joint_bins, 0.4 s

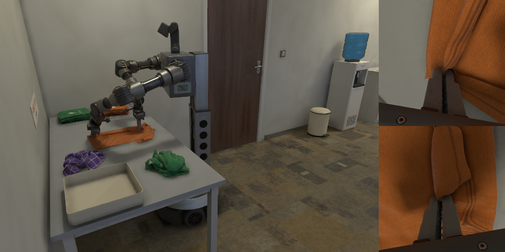R joints 90 -19 -117 99 -68 -3 14, 346 60 810, 2 -8 -100, 25 -96 9, 4. L joints 77 25 -105 75 -31 -1 -27, 660 101 802, 32 -50 -81, -16 81 -56, 3. Torso joints 730. Base. Camera 390 1783 1454, -22 -91 -36, -97 24 -2

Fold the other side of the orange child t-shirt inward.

128 128 128 128 128 128 128 14 127 129 128 128 130 129 126 0 128 128 128 128
